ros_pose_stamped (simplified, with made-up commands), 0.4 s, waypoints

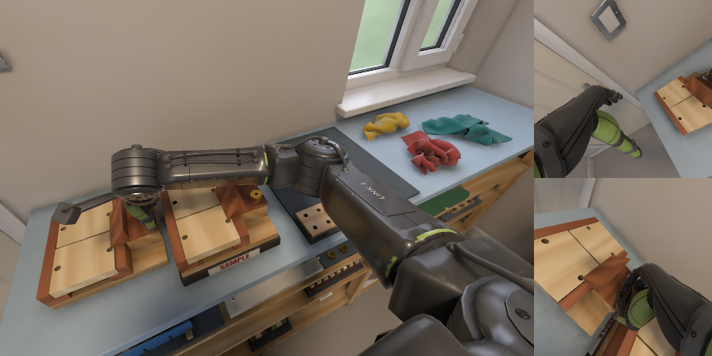R 508 56 77, -4 -1 -100, 97 25 -4, 7, tips 18 31 107, 18 60 108, 6 44 65, -10 42 58, -22 41 52. L 479 331 317, 0 -1 -100, -100 0 0, 96, tips 15 12 123, 21 -106 124, 4 -106 125, -13 -107 122, -28 -104 102. Base. Camera 96 -35 518, 65 -33 -69, -45 -89 0
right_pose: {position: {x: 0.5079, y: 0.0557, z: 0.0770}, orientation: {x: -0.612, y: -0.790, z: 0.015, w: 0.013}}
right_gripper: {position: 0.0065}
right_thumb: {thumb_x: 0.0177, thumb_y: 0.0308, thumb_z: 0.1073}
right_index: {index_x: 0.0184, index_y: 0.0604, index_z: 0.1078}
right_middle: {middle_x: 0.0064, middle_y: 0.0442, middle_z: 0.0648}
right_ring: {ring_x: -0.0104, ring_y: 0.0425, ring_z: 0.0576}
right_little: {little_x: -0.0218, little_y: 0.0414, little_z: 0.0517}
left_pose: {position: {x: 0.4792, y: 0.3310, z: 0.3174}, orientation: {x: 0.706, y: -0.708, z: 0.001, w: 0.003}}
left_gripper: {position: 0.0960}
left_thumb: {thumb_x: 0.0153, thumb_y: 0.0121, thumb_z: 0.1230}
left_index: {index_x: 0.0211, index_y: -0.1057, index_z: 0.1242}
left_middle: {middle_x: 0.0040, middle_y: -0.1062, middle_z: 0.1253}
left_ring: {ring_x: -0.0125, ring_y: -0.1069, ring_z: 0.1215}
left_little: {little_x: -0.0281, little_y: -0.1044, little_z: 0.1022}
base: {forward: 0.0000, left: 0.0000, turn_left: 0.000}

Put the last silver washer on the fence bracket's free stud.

right_pose: {position: {x: 0.5079, y: 0.0562, z: 0.0740}, orientation: {x: -0.612, y: -0.790, z: 0.015, w: 0.013}}
right_gripper: {position: 0.0000}
right_thumb: {thumb_x: 0.0171, thumb_y: 0.0333, thumb_z: 0.1055}
right_index: {index_x: 0.0193, index_y: 0.0551, index_z: 0.1051}
right_middle: {middle_x: 0.0064, middle_y: 0.0444, middle_z: 0.0654}
right_ring: {ring_x: -0.0097, ring_y: 0.0419, ring_z: 0.0575}
right_little: {little_x: -0.0212, little_y: 0.0406, little_z: 0.0522}
left_pose: {position: {x: 0.4794, y: 0.3309, z: 0.3173}, orientation: {x: 0.706, y: -0.708, z: 0.001, w: 0.003}}
left_thumb: {thumb_x: 0.0149, thumb_y: 0.0115, thumb_z: 0.1231}
